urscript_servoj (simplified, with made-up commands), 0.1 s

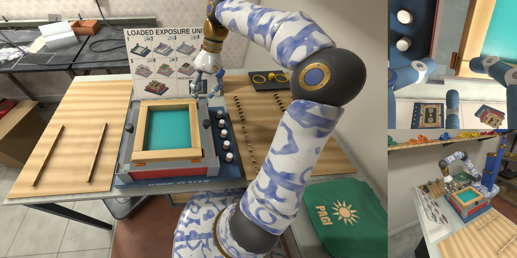R joints 38 30 63 81 -13 90 -48, 484 74 170, -17 17 -97, 32 94 11, 47, tips 0 -31 146, 28 16 147, -27 16 147. Torso joints 364. Base. Head -5 53. Camera 13 145 580, 60 -5 -80, -9 -100 0
servoj([0.6642, 0.5207, 1.0995, 1.4084, -0.2305, 1.5744, -0.8432])
rq_move(170)
set_thumb([0.000, -0.031, 0.146])
set_index([0.028, 0.016, 0.147])
set_middle([-0.027, 0.016, 0.147])
set_torso([0.364])
set_base([0.000, 0.000, 0.0000])
set_head([-0.0858, 0.9259])

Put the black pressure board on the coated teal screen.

servoj([0.6625, 0.5209, 1.0995, 1.4085, -0.2304, 1.5736, -0.8416])
rq_move(171)
set_index([0.028, 0.016, 0.146])
set_middle([-0.028, 0.016, 0.147])
set_base([-0.001, -0.036, -0.0017])
set_head([-0.0882, 0.9257])
